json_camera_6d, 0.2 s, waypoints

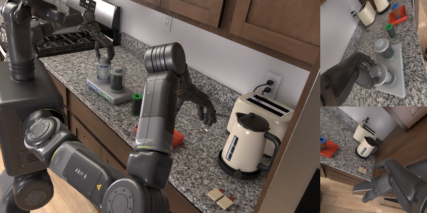R 70 42 791, -11 86 50, 85 -18 49, 96, tips 15 -12 123, 21 106 124, 4 106 125, -13 107 122, -28 104 102. L -301 -255 1572, -11 85 51, -96 -23 18, 32, tips 16 -24 124, 21 -72 126, 3 -71 126, -13 -64 122, -28 -65 109. Base. Camera 1702, 11 -85 -51
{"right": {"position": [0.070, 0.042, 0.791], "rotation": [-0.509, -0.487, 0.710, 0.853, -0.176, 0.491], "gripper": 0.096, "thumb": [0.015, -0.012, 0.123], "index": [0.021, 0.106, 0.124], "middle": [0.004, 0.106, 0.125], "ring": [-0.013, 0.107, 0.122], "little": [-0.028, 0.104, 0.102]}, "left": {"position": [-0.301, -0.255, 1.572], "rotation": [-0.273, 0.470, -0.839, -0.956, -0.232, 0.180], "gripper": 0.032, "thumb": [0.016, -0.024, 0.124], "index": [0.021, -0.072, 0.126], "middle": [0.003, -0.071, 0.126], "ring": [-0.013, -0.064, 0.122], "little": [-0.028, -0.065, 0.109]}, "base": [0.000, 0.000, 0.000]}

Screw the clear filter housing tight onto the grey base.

{"right": {"position": [0.071, 0.042, 0.791], "rotation": [-0.509, -0.488, 0.709, 0.853, -0.176, 0.491], "gripper": 0.096, "thumb": [0.015, -0.012, 0.123], "index": [0.021, 0.106, 0.124], "middle": [0.004, 0.106, 0.125], "ring": [-0.013, 0.107, 0.122], "little": [-0.028, 0.104, 0.102]}, "left": {"position": [-0.301, -0.255, 1.572], "rotation": [-0.272, 0.471, -0.839, -0.956, -0.234, 0.178], "gripper": 0.033, "thumb": [0.016, -0.023, 0.124], "index": [0.021, -0.074, 0.126], "middle": [0.003, -0.072, 0.126], "ring": [-0.013, -0.065, 0.122], "little": [-0.027, -0.066, 0.109]}, "base": [0.000, 0.000, 0.000]}
